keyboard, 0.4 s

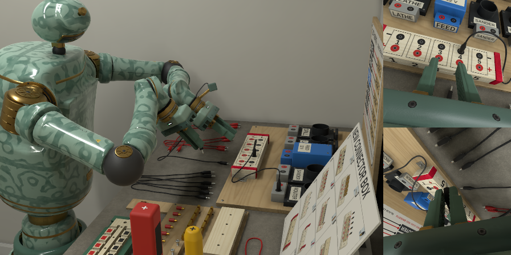R 0 516 1268, 61 78 8, -68 48 55, 9. L 105 530 1376, 79 58 -21, -25 0 -97, 28. Base. Camera 625, -1 34 94, 100 3 0

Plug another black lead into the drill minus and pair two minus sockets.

R> a17 r8 s19 i19 e18 j7 x9 L> a36 f29 s10 q3
